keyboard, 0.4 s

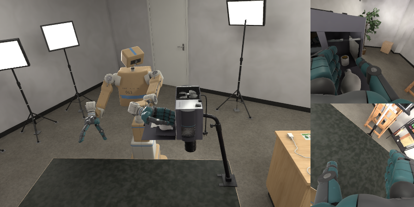R -589 1025 1373, 7 73 -68, -85 -32 -43, 156, tips 0 -96 181, 43 93 184, 14 93 184, -14 93 184, -43 93 184. L -5 796 1175, 81 17 -57, -55 -12 -82, 53, tips 0 -8 185, 43 -87 183, 14 -87 183, -14 -87 183, -43 -87 183. Camera 1524, -4 48 88, 100 9 0

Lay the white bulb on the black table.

L> a3 r20 w10 i2 j1
